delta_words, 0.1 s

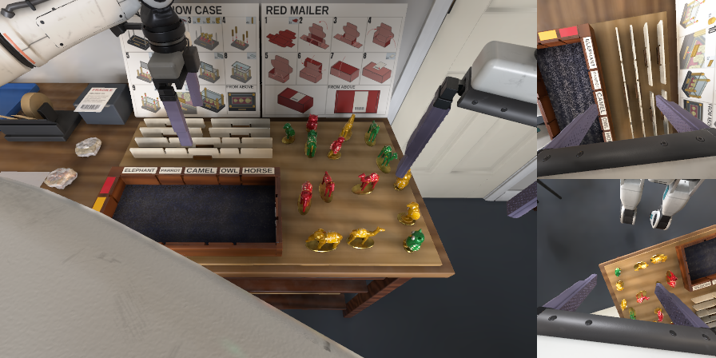R 253 273 198, 0 100 0, -89 0 46, 128. L -177 379 462, 0 100 0, 0 0 100, 128. Base. Head 27 53. Camera 518, 0 79 61, 100 0 0

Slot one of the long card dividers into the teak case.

R right 0 L down 13 tipaway 0 close 40 B500500500
